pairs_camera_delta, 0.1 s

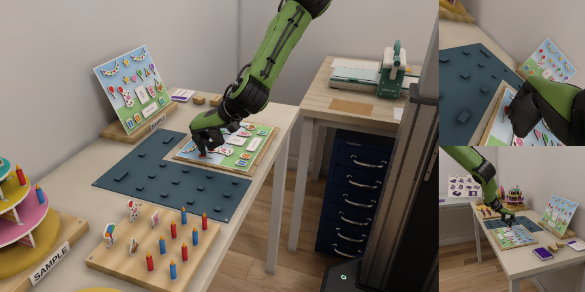R -39 13 961, -3 76 65, -90 -30 31, 0, tips 21 44 80, 17 48 125, 6 43 75, -10 40 66. Base. Camera 522, -1 -86 -51

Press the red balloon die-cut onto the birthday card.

position x=-4 y=-6 z=+3 rotation rx=+0.5 ry=-0.2 rz=+0.2 thumb thumb_x=+0 thumb_y=+0 thumb_z=+0 index index_x=-1 index_y=+1 index_z=+0 middle middle_x=+0 middle_y=+0 middle_z=+0 ring ring_x=+0 ring_y=+0 ring_z=+0 | base forward=+0 left=+0 turn_left=+0.0
